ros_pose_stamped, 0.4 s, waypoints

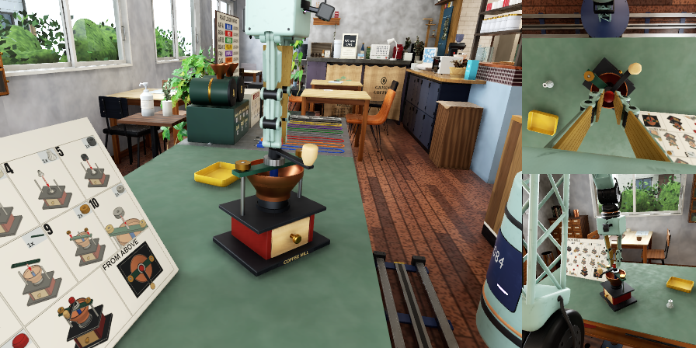R 592 40 234, 0 0 -100, 14 99 0, 25. Camera 503 674 380, 17 -93 -34, -98 -19 2
pose: {position: {x: 0.5925, y: 0.0403, z: 0.2335}, orientation: {x: 0.070, y: 0.998, z: -0.001, w: 0.001}}
gripper: {position: 0.0252}

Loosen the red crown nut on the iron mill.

pose: {position: {x: 0.5916, y: 0.0410, z: 0.2335}, orientation: {x: 0.066, y: 0.998, z: 0.001, w: -0.001}}
gripper: {position: 0.0385}
